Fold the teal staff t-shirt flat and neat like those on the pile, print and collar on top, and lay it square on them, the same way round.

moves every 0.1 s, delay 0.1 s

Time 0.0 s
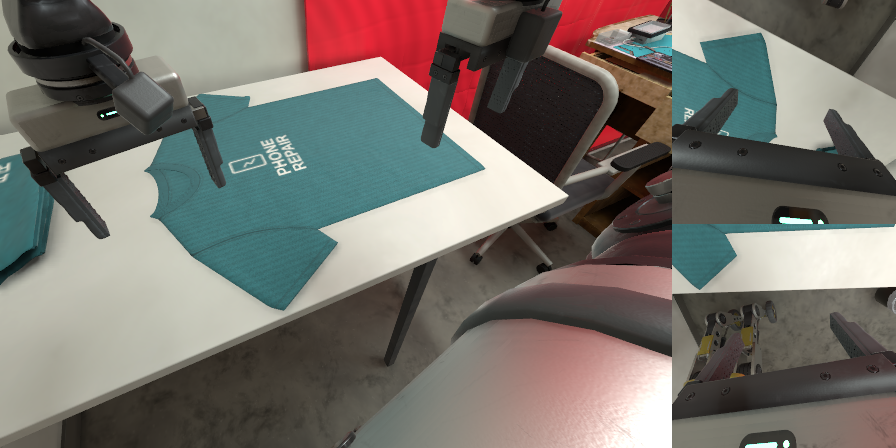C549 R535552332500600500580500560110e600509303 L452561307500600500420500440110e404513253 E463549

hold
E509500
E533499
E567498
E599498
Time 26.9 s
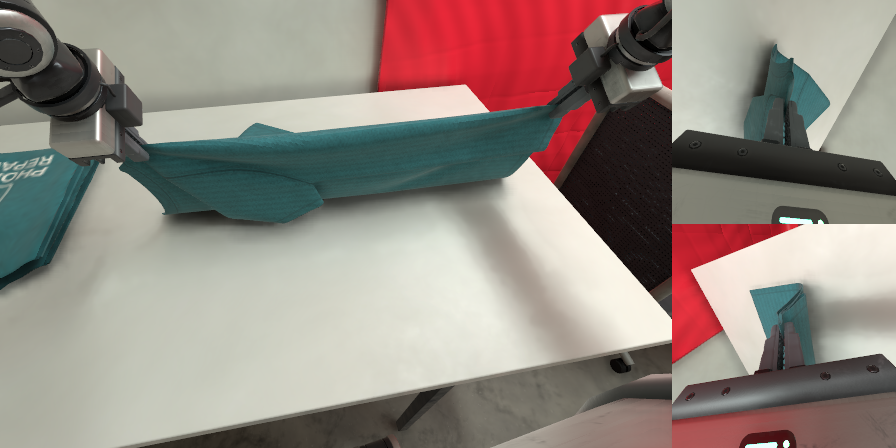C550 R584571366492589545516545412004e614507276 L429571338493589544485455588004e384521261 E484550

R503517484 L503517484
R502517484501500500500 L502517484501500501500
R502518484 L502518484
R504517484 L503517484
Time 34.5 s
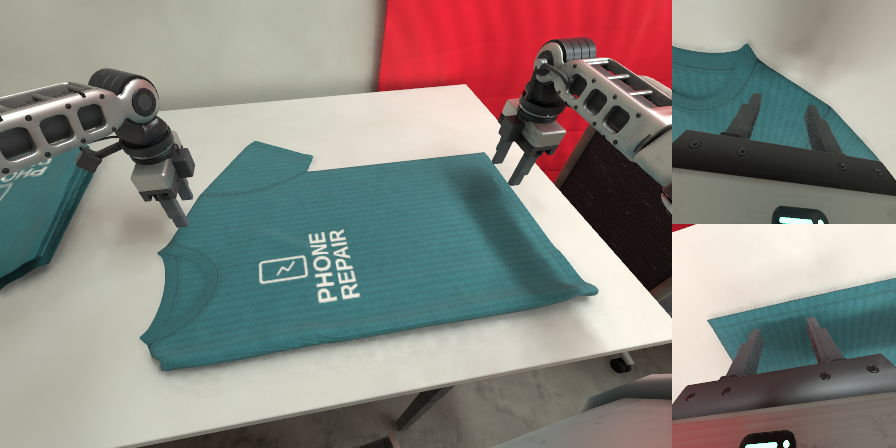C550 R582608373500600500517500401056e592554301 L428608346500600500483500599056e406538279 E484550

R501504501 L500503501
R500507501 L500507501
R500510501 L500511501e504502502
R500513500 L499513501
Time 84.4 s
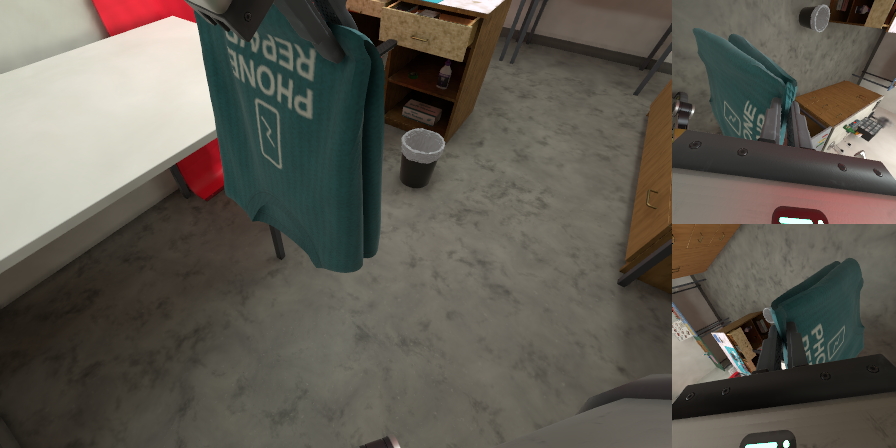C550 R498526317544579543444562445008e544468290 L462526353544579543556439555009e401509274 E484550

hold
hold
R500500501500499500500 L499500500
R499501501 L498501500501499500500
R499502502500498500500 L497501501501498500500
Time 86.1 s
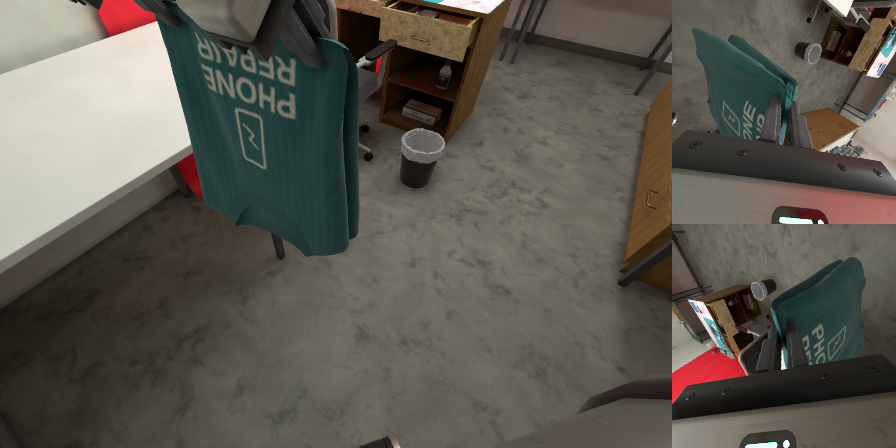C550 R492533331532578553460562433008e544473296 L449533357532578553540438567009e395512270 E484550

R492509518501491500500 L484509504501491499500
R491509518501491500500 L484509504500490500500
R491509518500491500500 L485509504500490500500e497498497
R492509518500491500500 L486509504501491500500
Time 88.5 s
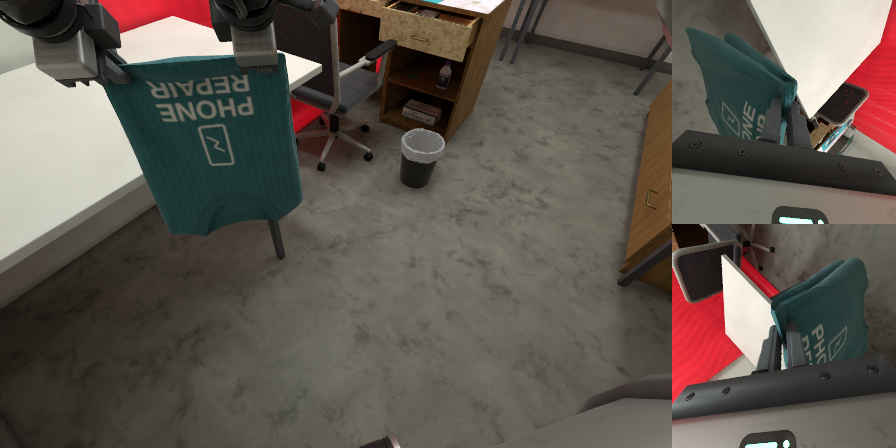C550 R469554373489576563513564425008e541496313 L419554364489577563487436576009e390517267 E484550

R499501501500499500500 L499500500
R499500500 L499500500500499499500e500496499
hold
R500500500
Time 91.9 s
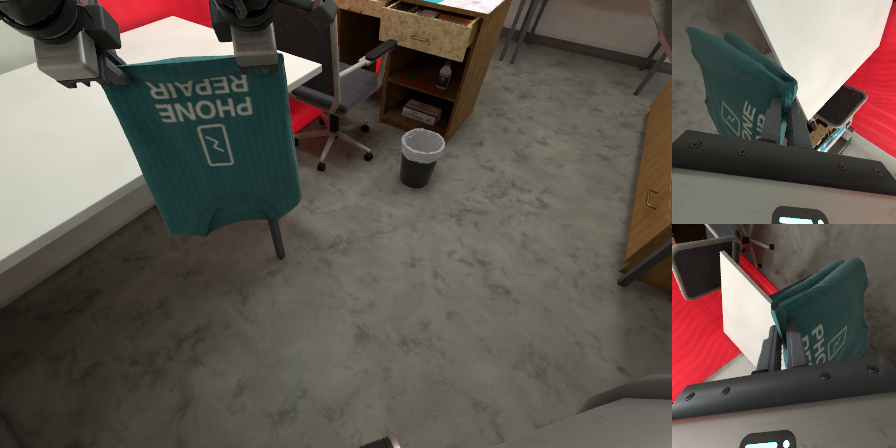C550 R468555374488577563514564425008e540497313 L419555365488577563486436575009e390516267 E484550

Le501530505
L500500500e502529505
Re500499500 Le505529505
Le507529505
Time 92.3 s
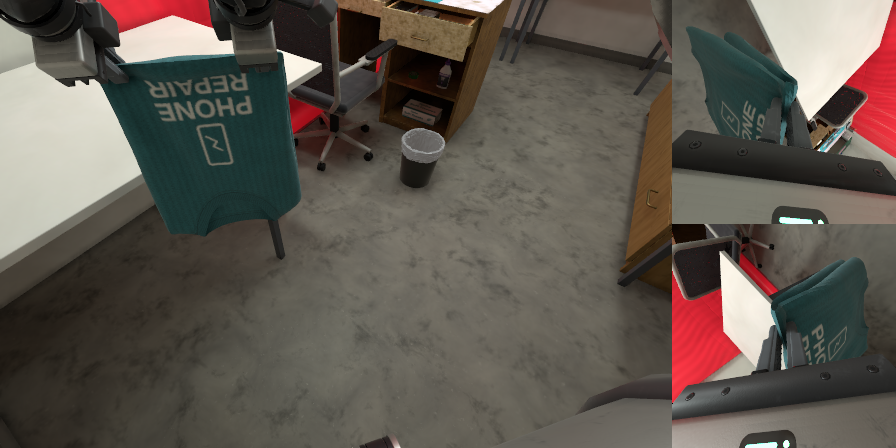C550 R468554374488577563514564425008e540497313 L419554365488577563486436575009e390527268 E484550

L500500500e509529505
Le513529507
Le514527506
Le516526506
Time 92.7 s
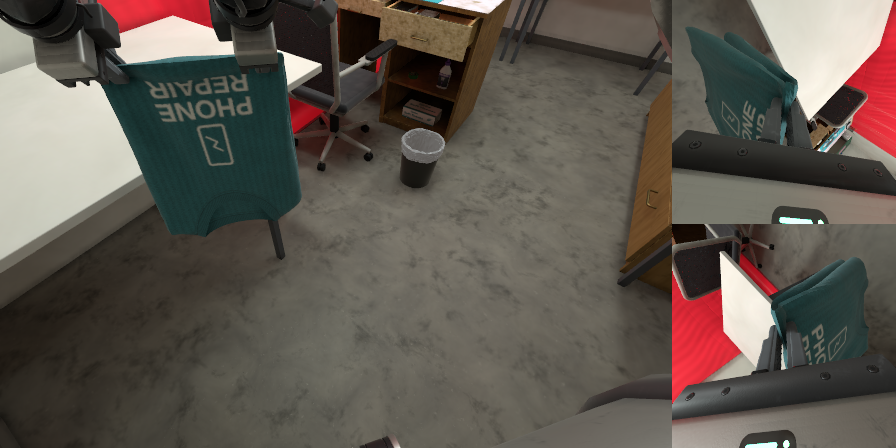C550 R468554374488577563514564425008e540497313 L419554364489577563486436576009e395540271 E484550

Le519527506
Le522525507
Le523522507
Le525520507
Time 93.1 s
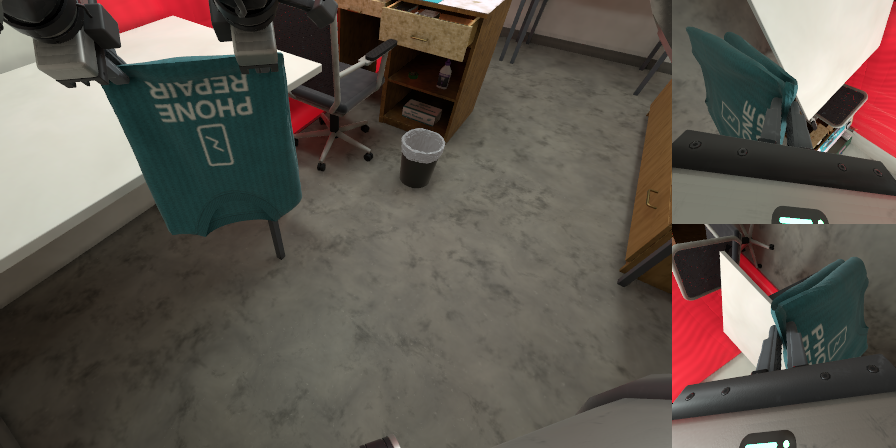C550 R468554374488577563514564425008e540497313 L419554364489577563486436575009e403552274 E484550

Le527518507
Le529517506
L500499500501499501500e530514506
R500500500 Le531512506
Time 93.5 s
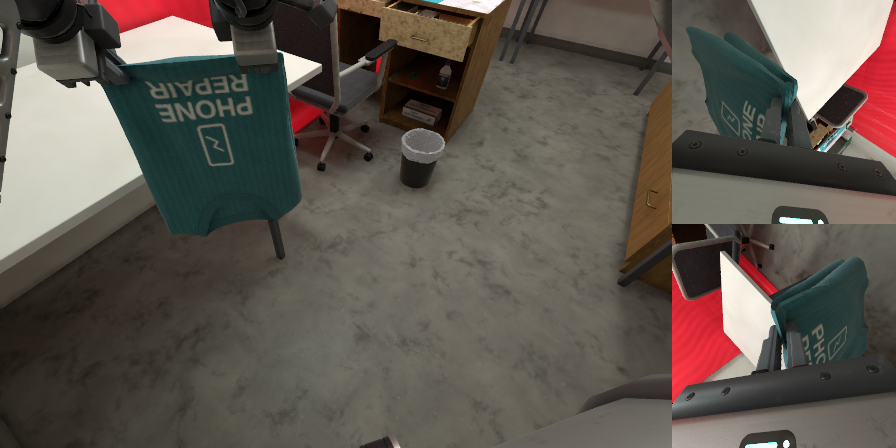C550 R468554374488577563514564425008e540497313 L419554365489577563486436575009e414560277 E484550

L500500500e530508506
Le519504504
hold
hold
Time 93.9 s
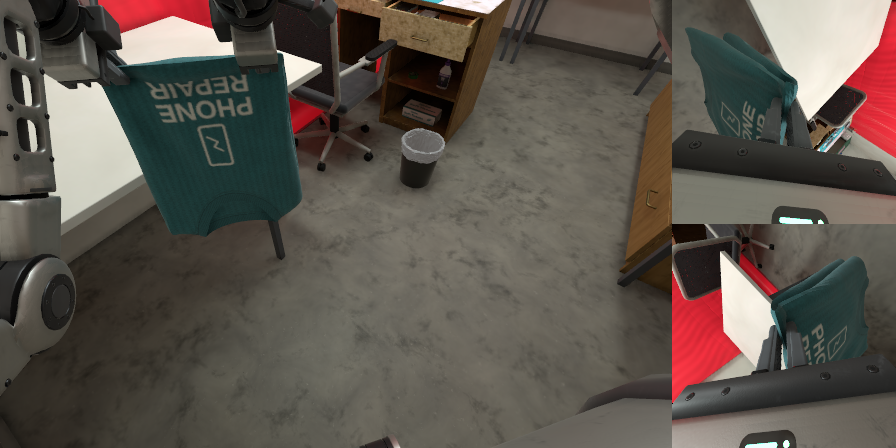C550 R468555374488577563514564425008e540497313 L419555365488576563486435575009e426564279 E484550

hold
L500499500500500499500
hold
hold
R500501500 L500501500
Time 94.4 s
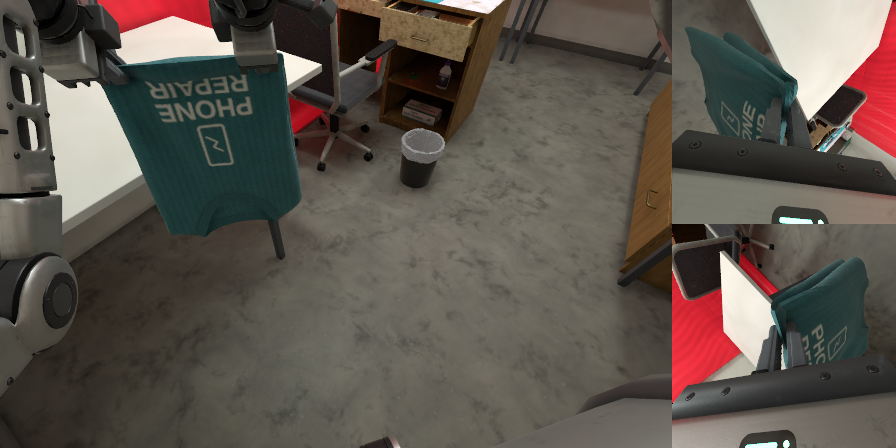C550 R468555374488577563514564425008e540497313 L419554365488577563486436575009e426563279 E484550

R500506500e499505499 L500506500e501507500
R500514500e499513499 L500514500e501515500
R500521500e499520500 L500522500e500521499
R500525500e500522501 L500525500e500524498
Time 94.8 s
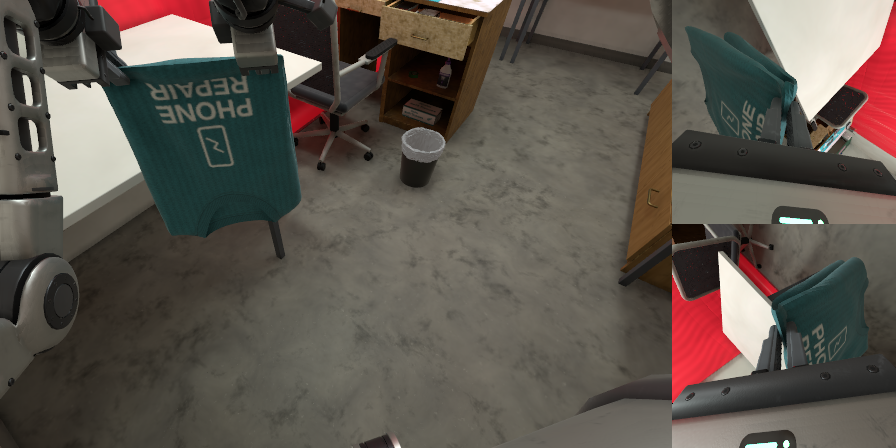C550 R468555374488577563514564425008e540496313 L419555365488577563486436575009e426564279 E484550

R500524500e500521500 L500523500e500522499
R500520500e500520500 L500519500e500520500
R500518500e500519500 L500518500e500519501
R501514500e501518499 L500514500e500517502
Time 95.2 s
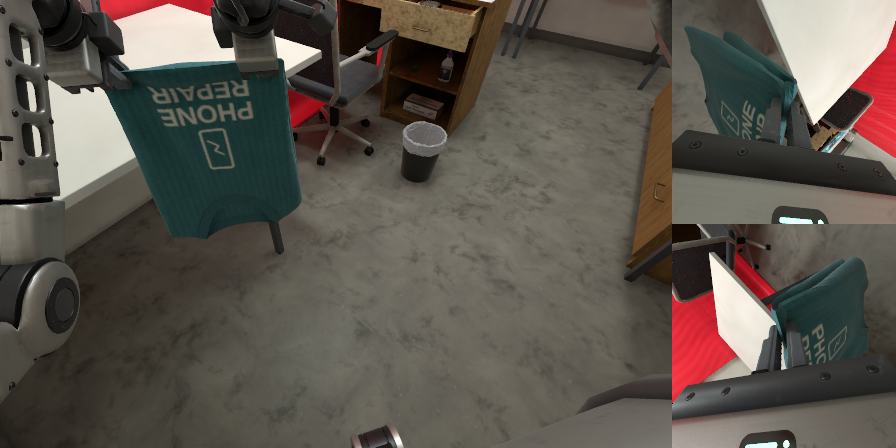C550 R468556374488577563514564425008e540497313 L419556365488577563486436575009e426564278 E484550

R500507500e501511499 L500507500e500510502
hold
hold
hold
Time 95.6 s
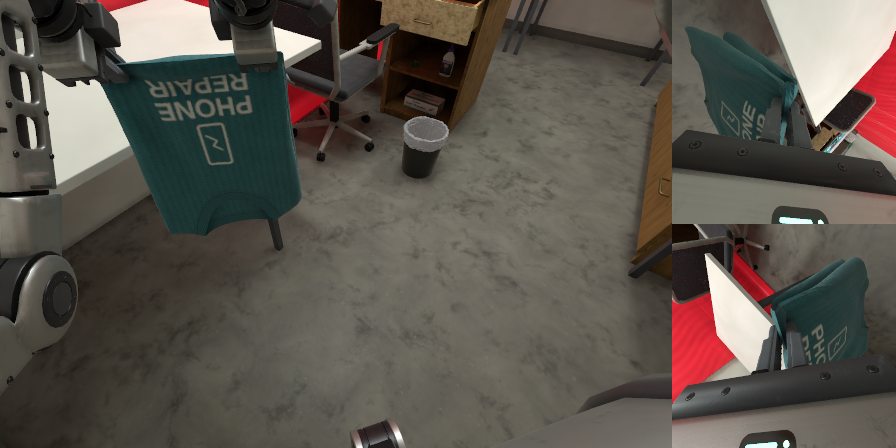C550 R468554374488577563514564425008e540496313 L419554365488577563486436575009e426563279 E484550

hold
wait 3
E501499
E515493
E542481
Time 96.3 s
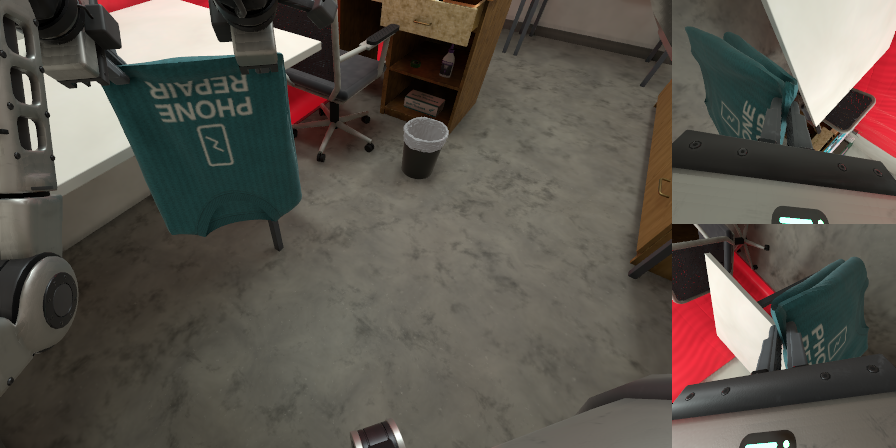C550 R468555374488577563514564425008e540496313 L419554365488577563486436575009e426563279 E484550

E571467
E589459
E585460
E560472
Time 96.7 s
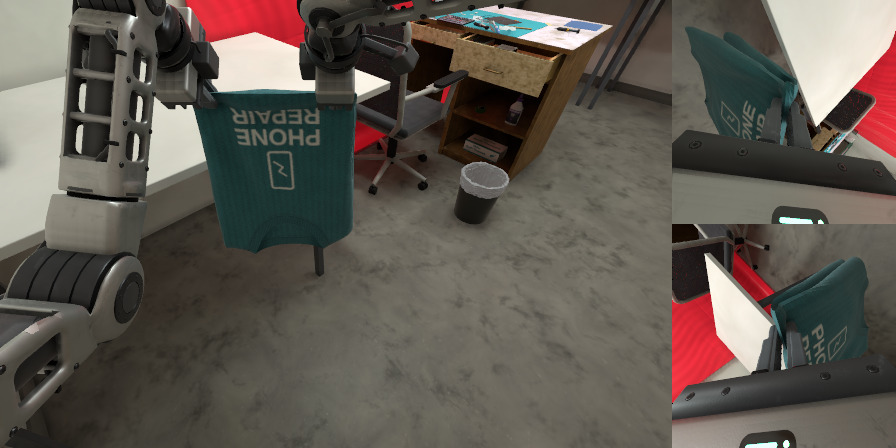C543 R504557375504577564495564424008e559499298 L454557378504577564504436576009e440566293 E498544

hold
hold
hold
hold
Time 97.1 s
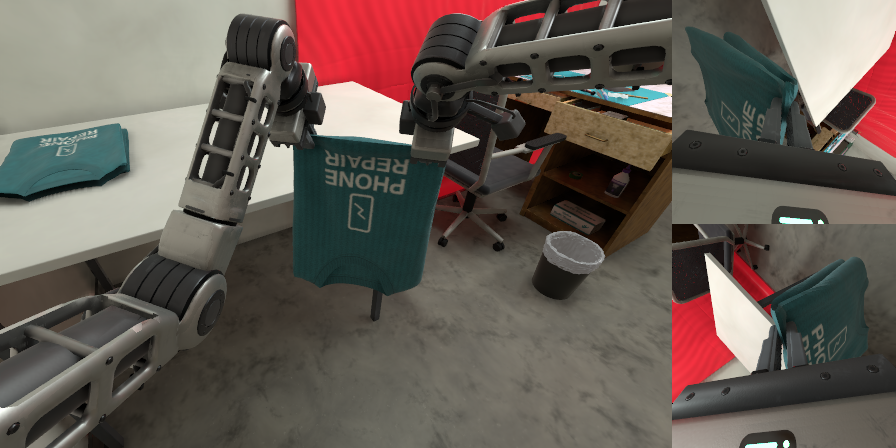C538 R534559369517577562480564426008e572501283 L486559383517577562520436574009e455568302 E510538

hold
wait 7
B500500504
B500500514
B500500526
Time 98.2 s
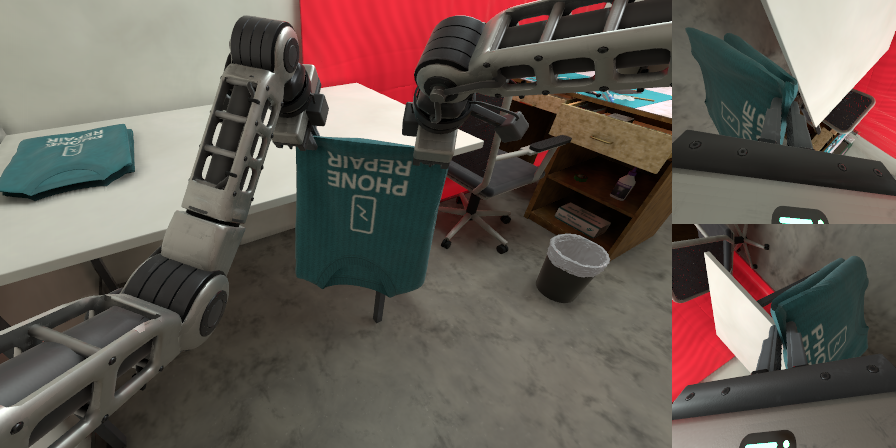C538 R535559369517577562479564426008e573501283 L487559383517577562520436574009e455568303 E510538

L498500500 B500500537
R499500500 B500500547
B500500556
R498500500 L499500500 B500500563
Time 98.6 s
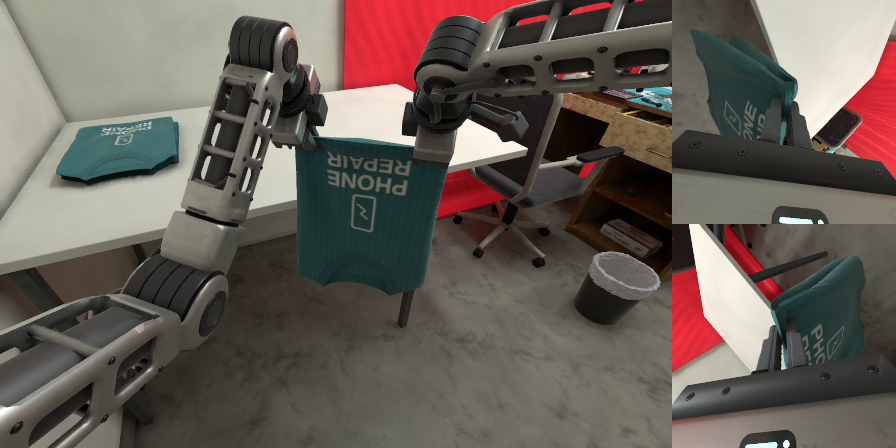C538 R535559369517577562479564426008e574501281 L486559383517577562520436574009e457568303 E510538

B500500569
L499499500 B500500574
R500499500 L499499499500499500500 B500500577
B500500577
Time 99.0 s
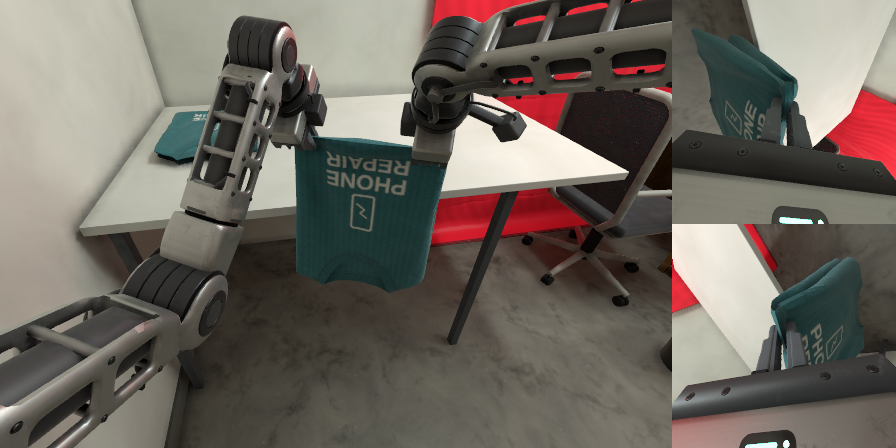C538 R534560369517577562479564426008e574501281 L486559383517577562520436574008e457568304 E510538

B500500576
L500500500 B500500573
B500500569
B500500563
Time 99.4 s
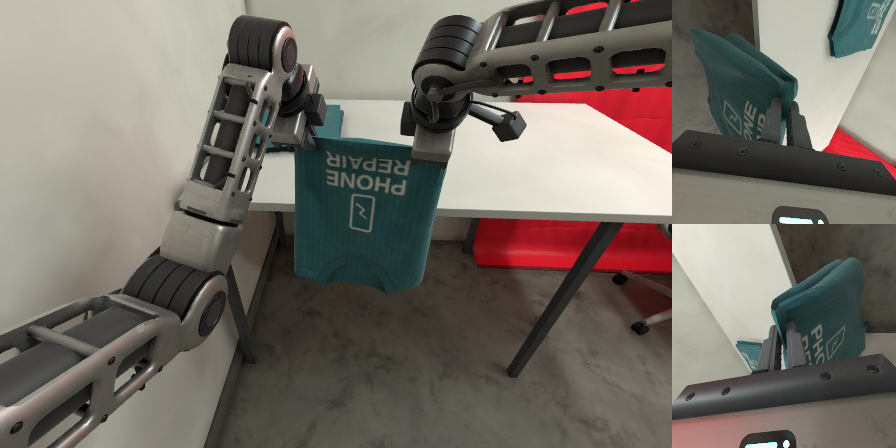C538 R534559369517577562479564426008e574501281 L486559382517577562520436574008e457568303 E510538

L501500500 B500500556
B500500547
R501500499 B500500536
L501499500 B500500525
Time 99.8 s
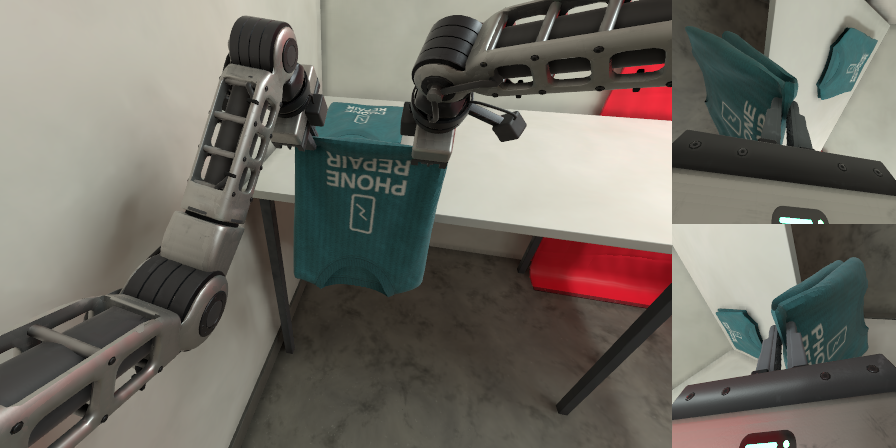C538 R534559369517577562479564426008e573501282 L486559383517577562520436574008e456568303 E510538

R502499500 B500500514
R502499500 L502500500500500500500 B502500504
B509500500
B518500499
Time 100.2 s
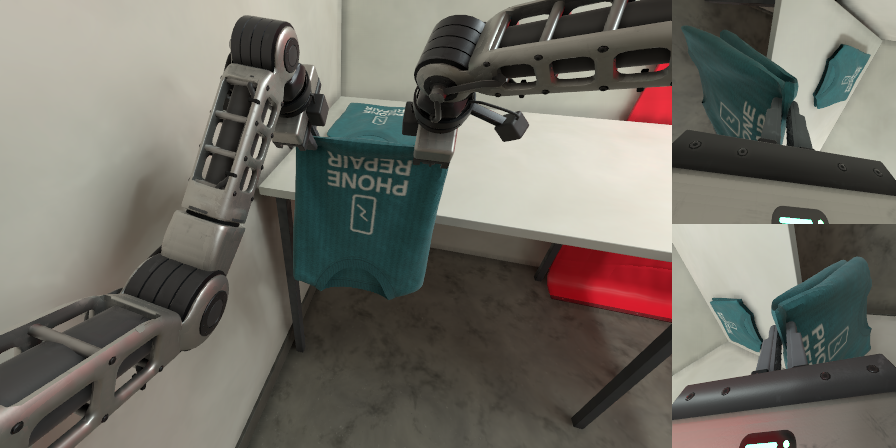C538 R535559369517577562479564426008e573501283 L487559383517577562520436574008e455568302 E510538

B528500500
B538500500
B546500500
B553500500
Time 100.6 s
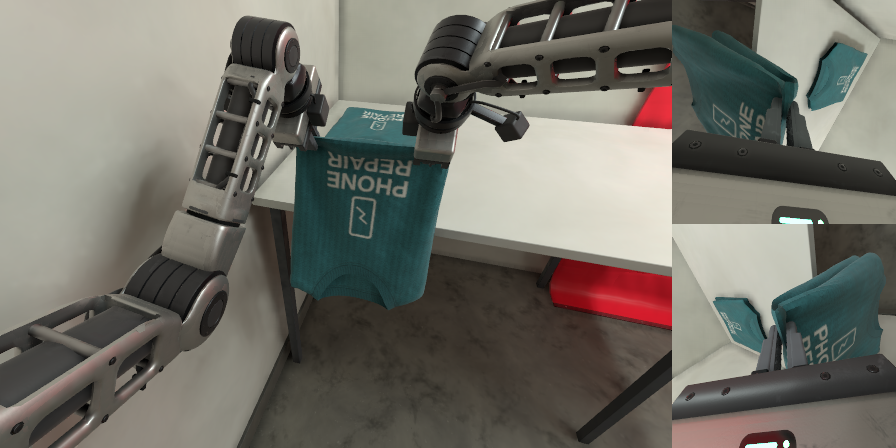C538 R535559369517576562479564426008e572501281 L487559383517577562520436574008e455568300 E510538

R500501500 B558500500
B563500500
B566500500
B567500500
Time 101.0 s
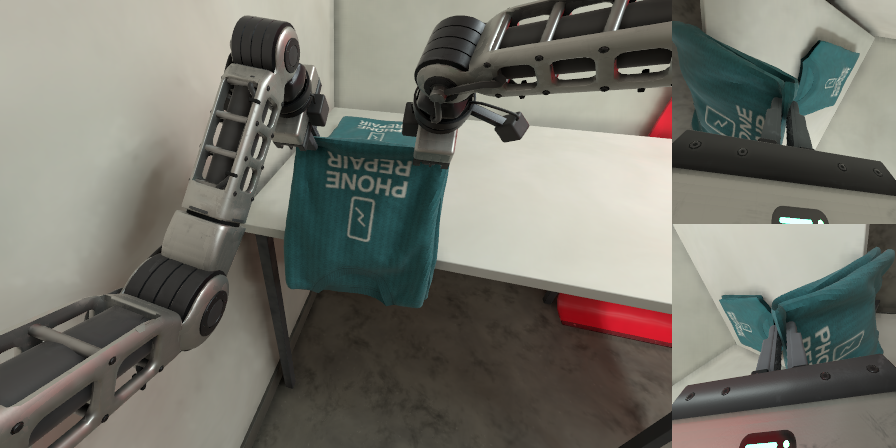C538 R535559369517577562479564426008e572501279 L487559383517577562520436574008e454568299 E510538

B566500499
B565500499
B562500500
B557500500
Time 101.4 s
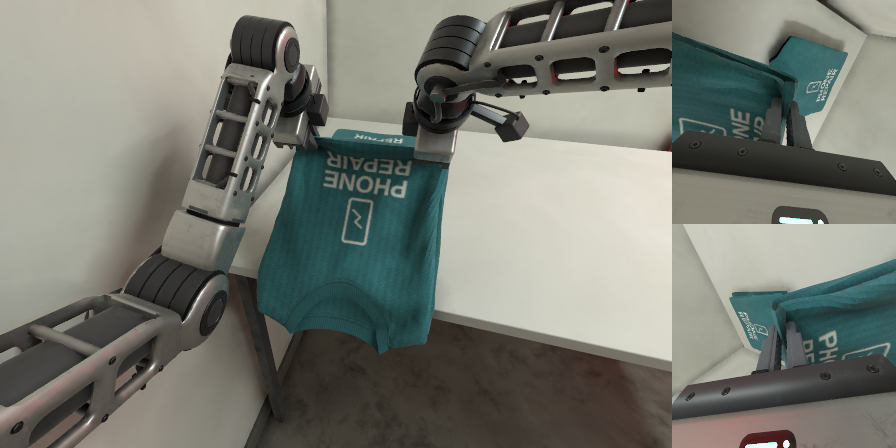C538 R535559369517577562479564426008e572501279 L487559383517577562520436574008e454568299 E510538

B551500500
B544500500
B536500500
B527500500
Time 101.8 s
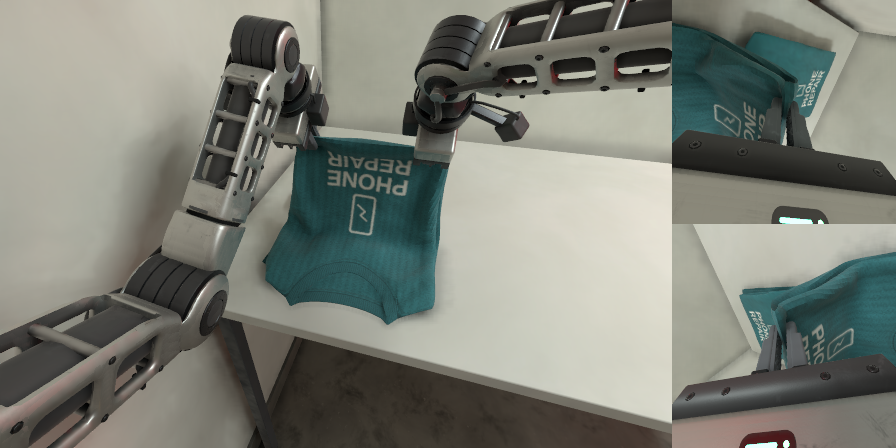C538 R535559369517577562479564426008e572501281 L487560383517577562520436574008e455568300 E510538

B517500500
hold
hold
hold
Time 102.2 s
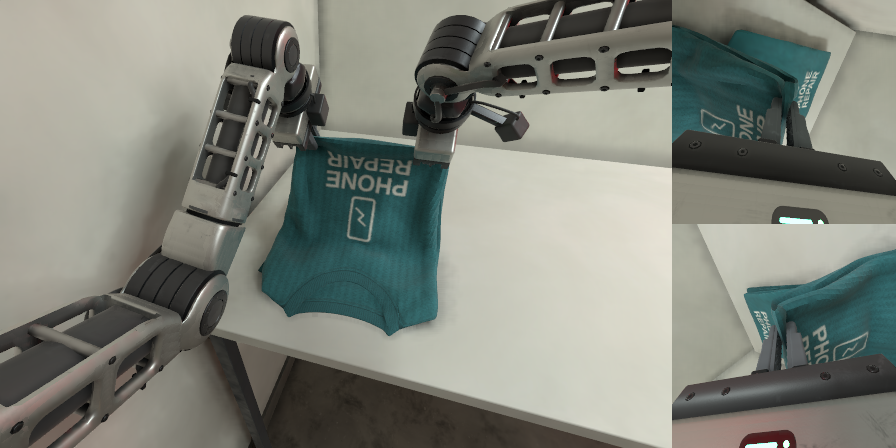C538 R535559369517577562479564426008e573501283 L487560383517577562520436574008e455568302 E510538

hold
hold
hold
hold
hold
